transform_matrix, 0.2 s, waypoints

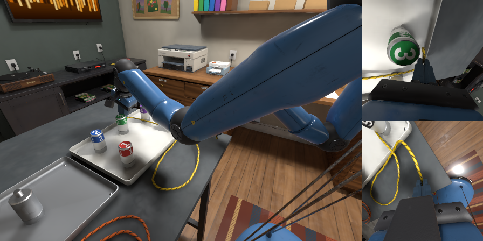R 395 41 867, 30 25 -92, -3 -96 -27, 5. L 726 276 868, 38 4 -92, 85 37 37, 5. Base. Camera 55 482 1223, 68 -53 -50, -61 -79 0
right matrix: 0.953 -0.033 0.302 0.395 -0.113 -0.962 0.250 0.041 0.282 -0.272 -0.920 0.867; gripper: 0.005
left matrix: -0.353 0.854 0.382 0.726 0.930 0.366 0.042 0.276 -0.104 0.370 -0.923 0.868; gripper: 0.005
base: 0.000 0.000 0.000

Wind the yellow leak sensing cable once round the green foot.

right matrix: 0.953 -0.033 0.303 0.395 -0.113 -0.962 0.250 0.041 0.283 -0.272 -0.920 0.867; gripper: 0.000
left matrix: -0.533 0.754 0.385 0.733 0.830 0.554 0.063 0.312 -0.165 0.353 -0.921 0.868; gripper: 0.000
